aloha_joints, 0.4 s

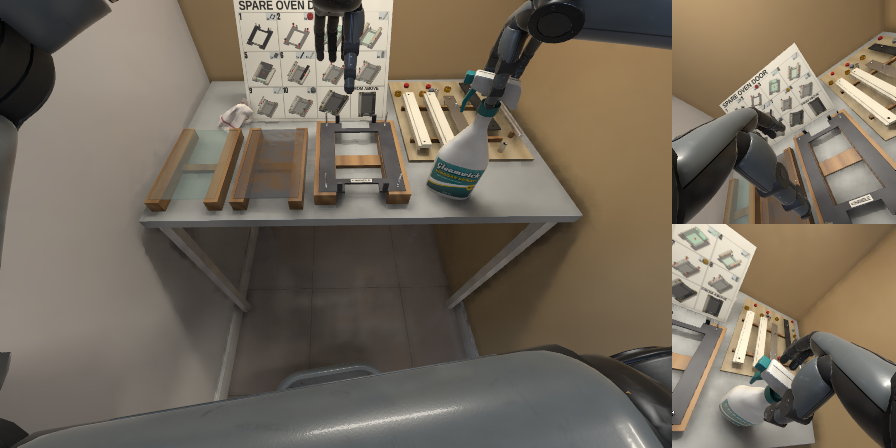R joints -19 120 36 123 86 -75 77, 520 -338 221, -1 -1 -100, 86 -50 0, 66, tips 16 5 124, 27 88 125, 6 88 124, -16 88 121. L joints 107 33 -70 70 -105 85 -120, 599 -92 231, 0 0 -100, -100 0 0, 96, tips 17 13 122, 29 -106 123, 6 -107 125, -18 -107 121. Torso joints 530. Base. Camera 122 -10 444, 57 -8 -82, -14 -99 0
[1.866, 0.568, -1.221, 1.220, -1.840, 1.483, -2.089, 1.00, 0.017, 0.013, 0.122, 0.029, -0.106, 0.123, 0.006, -0.107, 0.125, -0.018, -0.107, 0.121, -0.333, 2.101, 0.626, 2.153, 1.509, -1.312, 1.349, 0.69, 0.016, 0.005, 0.124, 0.027, 0.088, 0.125, 0.006, 0.088, 0.124, -0.016, 0.088, 0.121, 0.530, 0.000, 0.000, 0.000]

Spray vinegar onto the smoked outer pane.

[1.866, 0.569, -1.221, 1.221, -1.840, 1.483, -2.089, 1.00, 0.017, 0.013, 0.122, 0.029, -0.106, 0.123, 0.006, -0.107, 0.125, -0.018, -0.107, 0.121, -0.306, 2.110, 0.644, 2.130, 1.544, -1.342, 1.329, 0.69, 0.017, 0.005, 0.124, 0.027, 0.088, 0.125, 0.006, 0.088, 0.124, -0.016, 0.088, 0.121, 0.530, 0.000, 0.000, 0.000]
